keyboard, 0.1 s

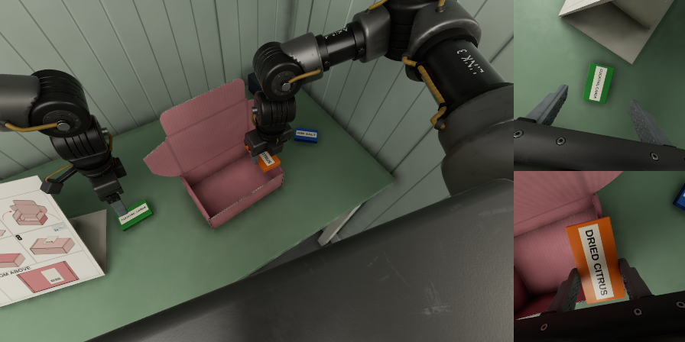R 21 561 404, -7 99 13, 87 -1 50, 55. L -355 552 270, -14 99 -10, -59 0 81, 88. Base. Head -20 58. Camera 680, 0 85 53, 100 0 0

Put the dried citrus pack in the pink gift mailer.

R> a27 r1 s19 i1 q1 j1 x5
